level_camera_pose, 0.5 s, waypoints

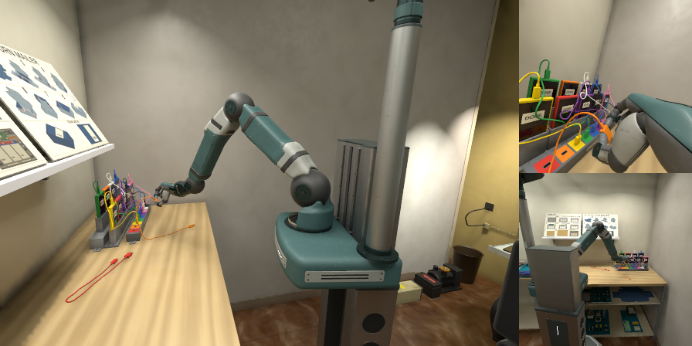R -437 358 1042, -63 78 2, -46 -40 79, 4, tips 18 33 107, 19 60 108, 6 45 63. Base. Camera 501, 1 20 98, 100 -3 0
R391589510437578502454460579004t500500500i500500500m500500500 B500500500

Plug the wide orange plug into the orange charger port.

R382602509411545491479477595000t501509495i500492496m500499500 B501500500
